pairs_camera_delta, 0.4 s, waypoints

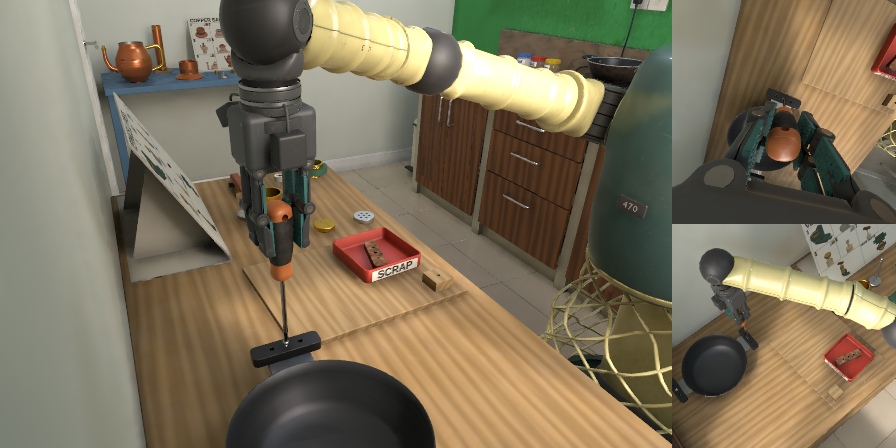R -68 7 585, 0 88 48, 86 -24 45, 31. Base. Camera 531, 0 -89 -46

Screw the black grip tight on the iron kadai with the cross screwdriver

position x=+1 y=+1 z=-1 rotation rx=+0.1 ry=-38.2 rz=-20.7 grip=-10 | base forward=+0 left=+0 turn_left=+0.0
